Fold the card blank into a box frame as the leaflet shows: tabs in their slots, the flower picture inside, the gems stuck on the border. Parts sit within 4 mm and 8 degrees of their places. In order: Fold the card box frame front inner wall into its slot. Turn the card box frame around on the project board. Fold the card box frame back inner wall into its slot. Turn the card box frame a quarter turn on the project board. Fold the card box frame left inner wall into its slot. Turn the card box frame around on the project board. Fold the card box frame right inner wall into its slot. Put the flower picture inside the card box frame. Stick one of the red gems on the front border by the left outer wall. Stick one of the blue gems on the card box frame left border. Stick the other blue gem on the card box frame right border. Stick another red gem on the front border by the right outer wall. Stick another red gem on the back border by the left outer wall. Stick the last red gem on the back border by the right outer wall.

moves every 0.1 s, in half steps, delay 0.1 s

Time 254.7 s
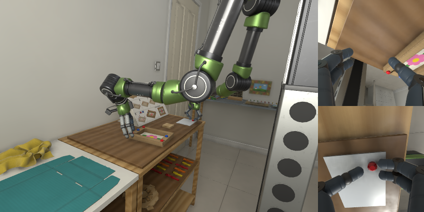C512 R572598585500600500587500450024t500479629i512520630m488520630e610514498 L474574448531595499503500600066t500542646i512459647m488459647e535513397

R464500520
R460500522
R457500523
R459498524
R460498522
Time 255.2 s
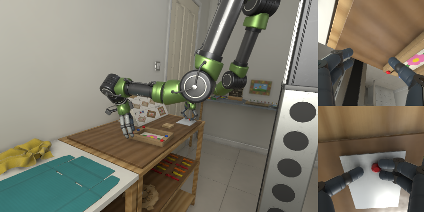C512 R564599589500600500587500450024t500479629i512520630m488520630e607512504 L473574448531595499503500600066t500542646i512459647m488459647e535513397

R461496520501500498500
R469498516496500491500t500502499i500498499m500498499
R474500515492500483500t500503500i500497500m500497500
R479502511488500478500t500501500i500499500m500499500
R482502510484500476500t500502501i500498501m500498501
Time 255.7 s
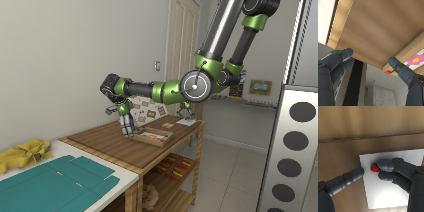C512 R557599593506600497586493450021t500481629i512518630m488519630e602509512 L474574448531595499503500600066t500542646i512459647m488459647e535513396

R485502509485500474500t500501500i500499500m500499500
R486500508485500474500t500503498i500497499m500497499
R491500504490500482500t500500501i500499500m500499500
R494498501t500501500i500498499m500498499
Rt500503499i500497499m500497499
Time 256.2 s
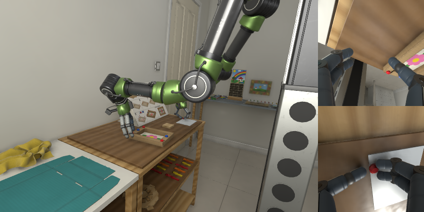C512 R555599595522597488584475452015t500484628i512516630m488517630e593502524 L474574448531595499503500600066t500542646i512459647m488459647e535513396

Rt500502500
Rt500503499i500497499m500497499
Rt500503499i500497499m500497499
Rt500501502i500498501m500498501
Rt500498502i500501501m500501501
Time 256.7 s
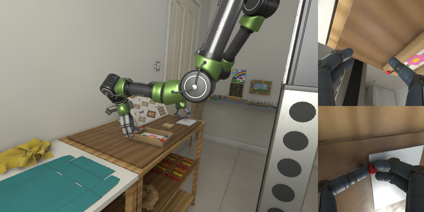C512 R554599595522597487584474452009t500487627i512513629m488514629e592501525 L474574448531595499503500600066t500542646i512459647m488459647e535513396

Rt500500501i500499500m500499500
Rt500503498i500498499m500498499
hold
Rt500504498i500496499m500496499
R502494497
R502488497
R501480498m500496498
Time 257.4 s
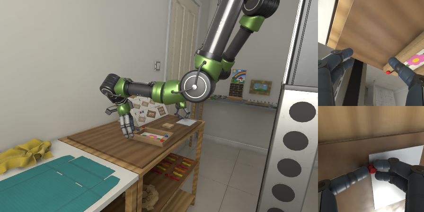C512 R554599595522597487584474452008t500488628i512513630m488513630e592501525 L474574448531595499503500600066t500542646i512459647m488459647e535513396

R501470498i500496498
R501462498t500502500
R502458497
R501466498
hold
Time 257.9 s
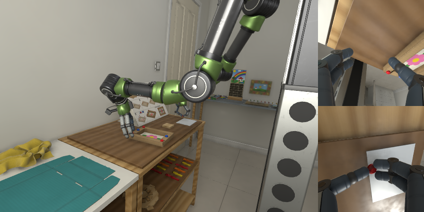C512 R554594595522597487584474452007t500488628i512512631m488513631e594503522 L474574448531595499503500600066t500542646i512459647m488459647e535513396

hold
R501496498
hold
hold
R490486463501492503500
R478476427500482504500
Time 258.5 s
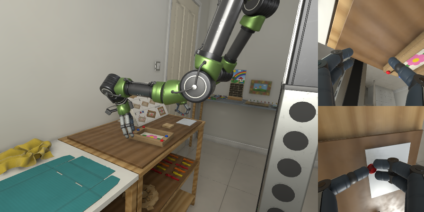C512 R554591595522597487584474452008t500488628i512512631m488513631e594504521 L474574448531595499503500600066t500542646i512459647m488459647e535513396

R467476387500474507500
R460480364502468508500
R457488350501462510500
R456494345501458510500
R454498344501456513500
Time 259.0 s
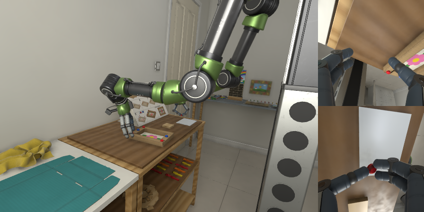C512 R548588574520598492592479467008t500488628i512512631m488513631e600512503 L474574448531595499503500600066t500542646i512459647m488459647e535513396

R454500344501454513500
R454498344500454514500
R455498346499454513500
R455498346499456513500
R455500346500460512500
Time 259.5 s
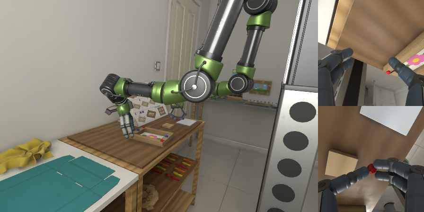C512 R538587542513599499599487498008t500488628i512512631m488513631e611515485 L474574448531595499503500600066t500542646i512459647m488459647e535513396

R453500345500464512500
R455500346499468509500
R457502355498478506500
R460506368500486504500
R470518401
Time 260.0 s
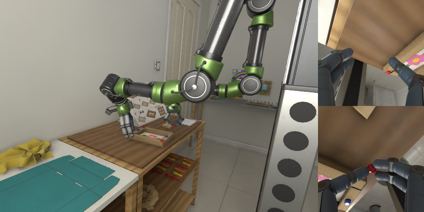C512 R528588511507600502597493523008t500488628i512512631m488513631e619516479 L473574448531595499503500600066t500542646i512459647m488459647e535513397

R481532436
R491532466
R495522485t500501500
Ri500499499m500499499
R501504498t500499500i500501500m500501500
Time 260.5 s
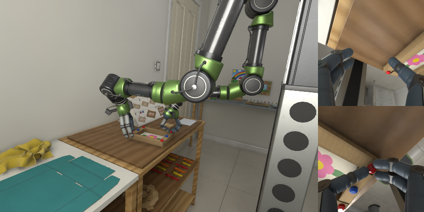C512 R524592498505600502596494526008t500488628i512512631m488513631e619516480 L473574448531595500503500600066t500542646i512459647m488459647e535513397

Rt500498500i500502500m500503500
Rt500496500i500504500m500504500
Rt500495500i500505500m500505500
Rm500503500
Rt500497501
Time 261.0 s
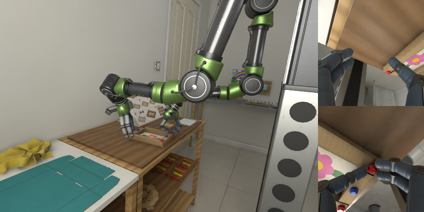C512 R524593498505600502596495526015t500484628i512516631m488517631e619516480 L473574448531595500503500600066t500542646i512459647m488459647e535513397

R502496501t500498501
R503486499t500498501
R507478500
R519478503
R529484506
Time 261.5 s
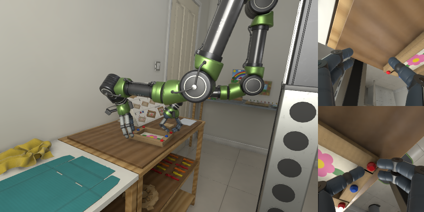C512 R524591498505600502596495526021t500481629i512518631m488518631e620515480 L473574448531595500503500600066t500542646i512459647m488459647e535513397

R527496505
R517506503
R509510501
R504510500
R503506499
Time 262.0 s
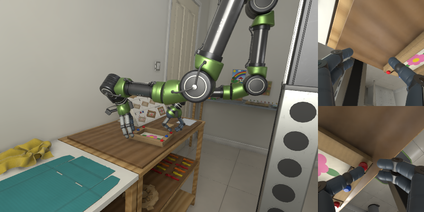C512 R528591499505600502596495526021t500481629i512518631m488518631e623515478 L474574448531595500503500600066t500542646i512459647m488459647e535513397

hold
R503494499
R503486499
R503484499t500499501
hold
hold
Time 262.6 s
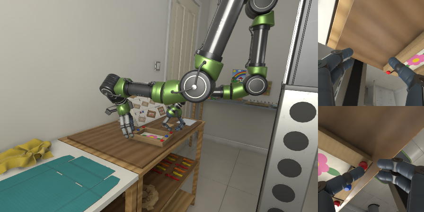C512 R528590499505600502596495526021t500480630i512518631m488518631e623515478 L473574448531595499503500600066t500542646i512459647m488459647e535513397

hold
hold
R507472497t500496500i500504500m500504500
R513444494t500488500i500513500m500513500
R530422483t500480509i500520509m500520509
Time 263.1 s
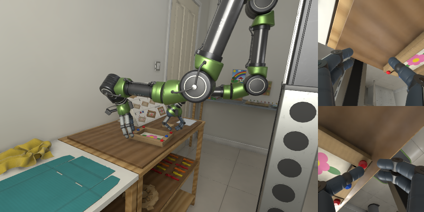C512 R528588499505600502596495526022t500479630i512519631m488519631e624515478 L473574448531595500503500600066t500542646i512459647m488459647e535513397

R546414472t500482511i500519511m500519511
R561416463i500512510m500512510
R569420461i500505505m500505505
R569428461
R563438464
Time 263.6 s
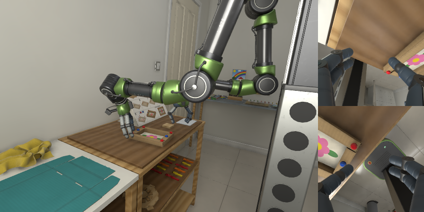C512 R537572493505600502596495526065t500458641i512541642m488541642e635513476 L474574448531595500503500600066t500542646i512459647m488459647e535513397

R544456476
hold
hold
hold
hold
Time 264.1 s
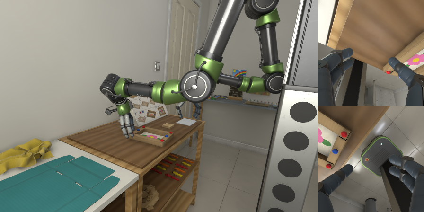C512 R545564489505600502596495526066t500458641i512541643m488541643e644511475 L474574448531595500503500600066t500542646i512459647m488459647e535513397

hold
hold
hold
R503500499
hold
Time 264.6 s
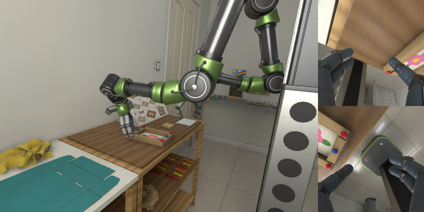C512 R545563489505600502596495526065t500458641i512541643m488541643e644511475 L474574448531595500503500600066t500542646i512459647m488459647e535513397

hold
hold
hold
hold
hold
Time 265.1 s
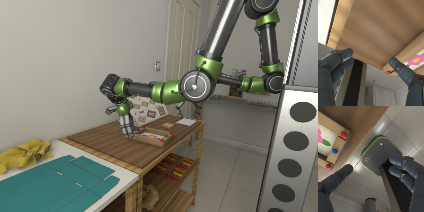C512 R545564489505600502596495526065t500458641i512541643m488541643e644511475 L473574448531595500503500600066t500542646i512459647m488459647e535513397

done
